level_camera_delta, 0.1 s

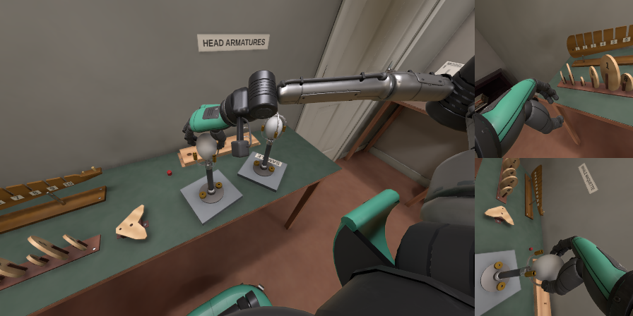R -74 282 349, -10 92 37, -98 -15 11, 55, tips 15 8 124, 24 79 126, 6 78 126, -10 43 56, -22 41 51. L -619 446 -143, -15 92 37, 92 27 -29, 35, tips 15 -22 124, 24 -72 125, 6 -72 126, -10 -40 66, -22 -39 60. Base. Head -27 38. Camera 548, 4 69 72, 100 -5 0

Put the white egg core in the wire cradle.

R500467500500499500504t500498500i500502500m500502500r500499500l500500500 L500500500500500500499t500500500i500500500r500500500l501500499 B500500500
